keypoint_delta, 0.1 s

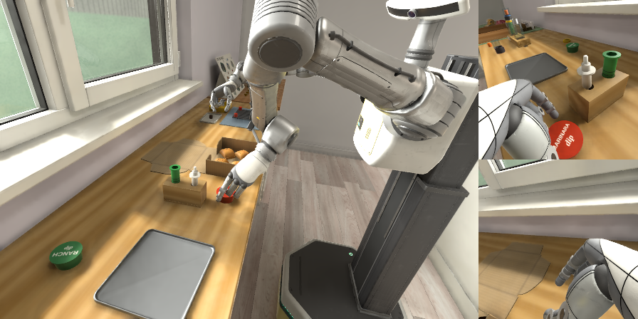R -61 341 1087, 6 71 -70, -98 18 10, 23, tips 14 24 134, 16 78 136, 7 47 80, -11 44 71. L -3 432 593, -39 89 23, 48 -2 88, 47, tips 11 -7 134, 16 -95 135, 7 -47 80, -11 -44 71. Base. Camera 468, 4 48 88, 100 -7 0

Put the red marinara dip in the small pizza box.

R500500500495501501504499500t500500500i500499500m500500500r500500500 L497513501498499496503499504t500500500i500500500m500500500r500500500 B500500500
